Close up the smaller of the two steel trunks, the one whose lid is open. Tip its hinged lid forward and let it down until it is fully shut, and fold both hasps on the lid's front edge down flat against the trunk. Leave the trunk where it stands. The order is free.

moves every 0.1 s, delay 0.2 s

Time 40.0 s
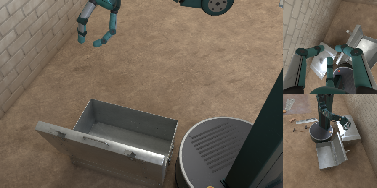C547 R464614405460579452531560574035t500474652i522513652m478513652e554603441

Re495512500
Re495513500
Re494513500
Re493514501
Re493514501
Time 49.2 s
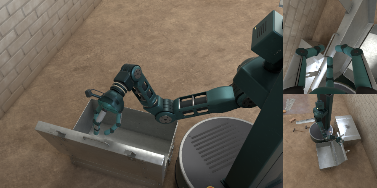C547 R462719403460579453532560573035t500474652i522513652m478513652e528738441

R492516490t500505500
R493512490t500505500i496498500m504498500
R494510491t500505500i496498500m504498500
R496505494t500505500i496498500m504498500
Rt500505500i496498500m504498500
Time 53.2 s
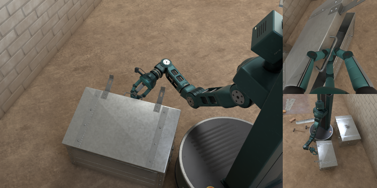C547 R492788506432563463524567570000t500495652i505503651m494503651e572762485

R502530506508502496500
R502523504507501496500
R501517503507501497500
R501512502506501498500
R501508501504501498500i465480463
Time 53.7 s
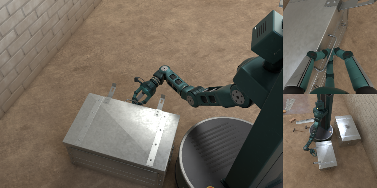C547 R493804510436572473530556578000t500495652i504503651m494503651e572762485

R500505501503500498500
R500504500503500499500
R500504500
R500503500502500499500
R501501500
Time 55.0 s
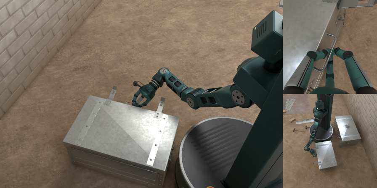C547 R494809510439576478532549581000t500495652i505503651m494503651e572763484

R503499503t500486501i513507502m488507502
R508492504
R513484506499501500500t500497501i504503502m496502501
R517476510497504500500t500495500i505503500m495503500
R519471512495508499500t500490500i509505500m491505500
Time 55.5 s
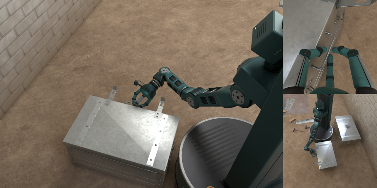C547 R496807512439576478532549581022t500480652i517510652m484510652e574764484

R522468511494511498500t500485500i513508500m486508500
R524469508493512498500t500483500i516509500m484509500
R526473504492512498500t500482500i516509500m484510500
R528476501491512498500t500483500i515509500m485509500
R528480499491512499500t500489500
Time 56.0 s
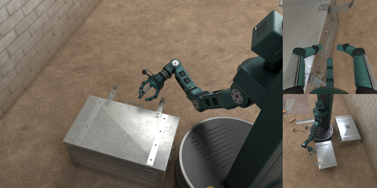C547 R508791517437575481546556569056t500463652i531518652m469518652e583769481

R527485499492512499500
R524492499492512498500
R520497501493512498500
R515503503493511499500
R511508505494509499500
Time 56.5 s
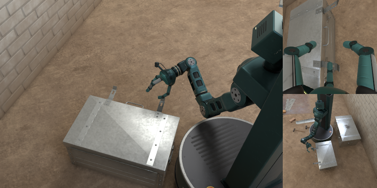C547 R522783517435574485561563547084t500449652i543525652m457525652e591775475

R508515507495507499500
R505521511496505500500
R503530512495501500500
R502538511493499500500
R501542505491498499500
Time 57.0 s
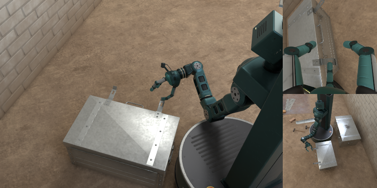C547 R526791520433573486567567532084t500449652i543525652m456525652e594776473

R499543500490498499500
R496542493490497500500
R494540486490497500500
R492535478490497499500
R491530474490497499500m498501501
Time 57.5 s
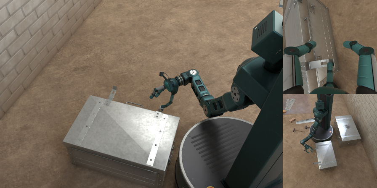C547 R525812520434569469565572522084t500449652i544525652m457525652e592773479

R491522475492498500500
R492515477494499500500m497502501
R493508480496499500500m496502501
R495504484
R497502489m494504501
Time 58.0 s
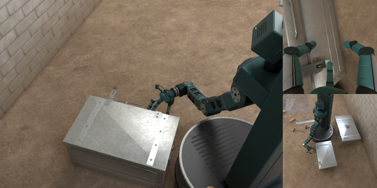C547 R521824507436563457565575513083t500449653i544525652m458524652e590773478

Rm491505501
Rm488507502
Rm486508502
R498502496t500499500i501501500m484509502
R501502506t500493500i506504500m477513501
R504500518500501500500t500488500i511506500m469518499
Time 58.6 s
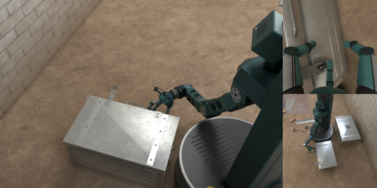C547 R521824506436563456565575513079t500449653i544525652m463521651e590774477

R500490531504505500500t500484500i514508500m464521496
R492477537507509500500t500483500i516509500m466519492
R480467536508511500500t500485500i516509500m489507499
R469465530507511500500t500483500i515509500m499500503
R462467525507510500500t500489500m506496505
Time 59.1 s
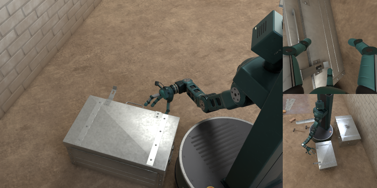C547 R519818519433566465567574512137t500429653i561535653m422545648e589770483

R458468521506510501500m505497503
R455470517506510501500
R454471515506510501500
R453472513506510501500
R451474511506510501500
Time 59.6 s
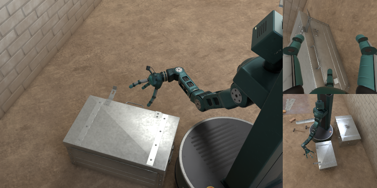C547 R498801532429569485569572508148t500416653i573542653m427542652e580767484

R449476509506511501500
R450479508506513502500
R453484506507514502500
R458490503507515502500
R468499500506515501500
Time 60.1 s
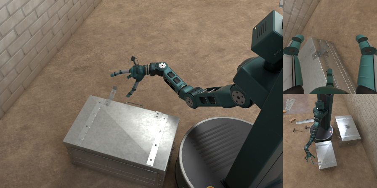C547 R472788539427568507568573501148t500416653i573542653m427542652e566760483

R480508499506513501500
R493516502504509501500
R501520505501505501500
R502522505499503500500
R502527502499502499500
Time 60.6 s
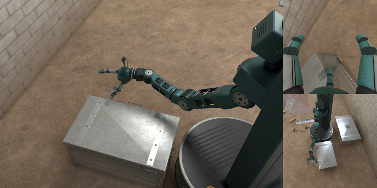C547 R460790541430565529566575493148t500416653i573542653m427542652e560760478

R501528497499502499500
R500526491498502500500
R497520486498502500500
R496516483m496503499
R496509483499501500500m494504498
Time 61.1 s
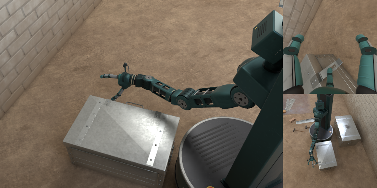C547 R460802540431566529566574487148t500416653i573542653m431540654e559759478

R496505484m492505497
R497502488m491505497
Rm490506496
Rm488507495
Rm486508494
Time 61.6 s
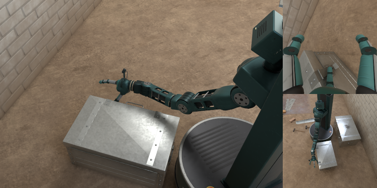C547 R459805535432567530566574486147t500416653i573542653m433538656e559762474

R499501497m485509493
R502498506m484509492
R505493517499499502500m484509491
R508479528500499504500m486508492
R510467534501500505500m498501499
R510460533502500506500m507496504
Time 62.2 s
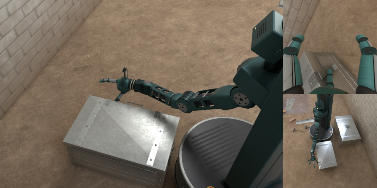C547 R460803539430566529565575486148t500416653i573542653m420546649e559759479

R509458528502500506500m509495505
R507463519503500506500m507496504
R504472510503501505500
R501486503502500503500
Rm501499500
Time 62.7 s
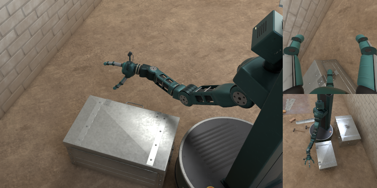C547 R465782553424557532557582490148t500416653i573542653m425543652e563757484

R500500500
R500500500
hold
hold
hold
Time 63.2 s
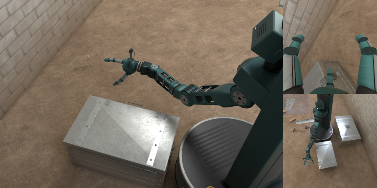C547 R465780554423555533555583491148t500416653i573542653m427542653e563757484

hold
hold
hold
hold
hold
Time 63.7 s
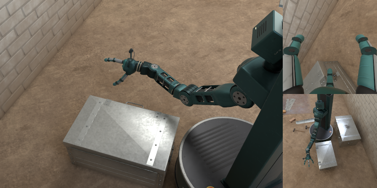C547 R465780554423555533555583491148t500416653i573542653m427542653e563757484

done
